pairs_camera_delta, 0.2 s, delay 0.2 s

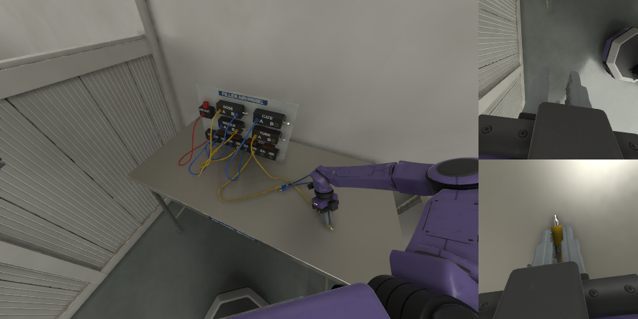R 375 263 682, 24 94 26, -90 31 -31, 13. L -649 9 420, 15 51 85, 83 40 -39, 25. Base. Head -11 46. Camera 691, 0 -70 -72

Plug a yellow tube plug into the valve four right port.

R: position x=-7 y=-29 z=-18 rotation rx=+0.8 ry=-2.6 rz=-2.7 grip=-13 | base forward=+0 left=+0 turn_left=+0.0 | head pan=+0.1 tilt=+0.0
